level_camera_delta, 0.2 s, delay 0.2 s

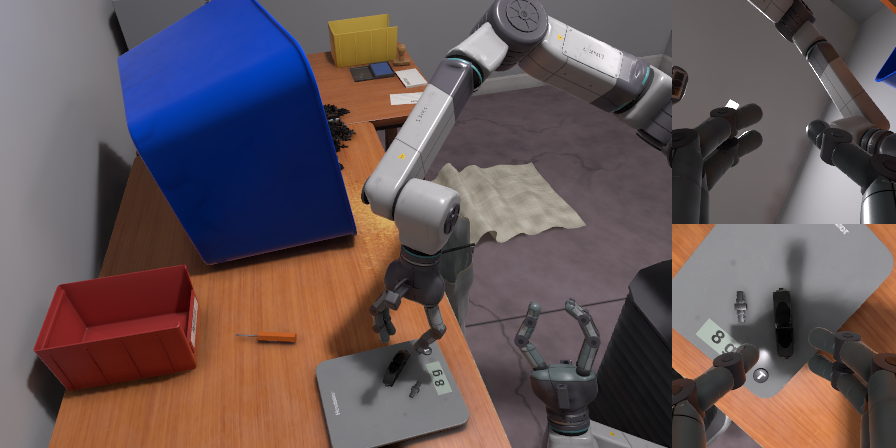R 56 680 512, -17 97 -20, -84 -4 53, 38, tips 0 -28 146, 12 27 147, -12 27 147. L 281 616 497, -9 -81 58, -92 30 26, 34, tips 0 26 146, 12 -24 147, -12 -24 147. Camera 1512, -5 64 77, 100 8 0

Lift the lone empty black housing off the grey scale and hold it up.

R505501507500499500501t500499500i500500500m500500500 L500500500500500500501t500500500i500500500m500500500
